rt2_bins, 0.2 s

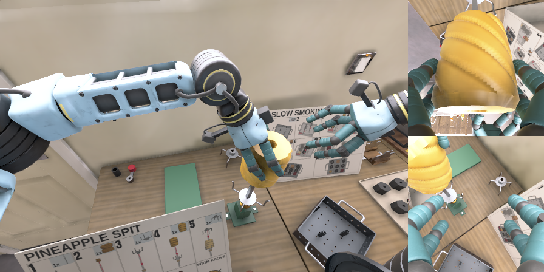R 355 -353 378, 37 53 -76, 82 -58 0, 76, tips 19 -46 131, 19 46 131, -19 46 132, -19 -46 131. L 334 -206 375, -14 -54 -83, 97 -25 1, 84, tips 19 50 131, 19 -51 131, -19 -52 131, -19 51 132. Base. Head -13 47. Camera 132 -21 688, 67 -15 -73, -22 -98 0

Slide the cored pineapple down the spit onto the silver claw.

0 128 128 128 128 128 128 81 128 128 128 128 128 128 128 128 128 128 128 128 129 128 97 128 128 128 96 128 128 128 128 128 128 128 128 128 128 128 128 128 128 128 128 128
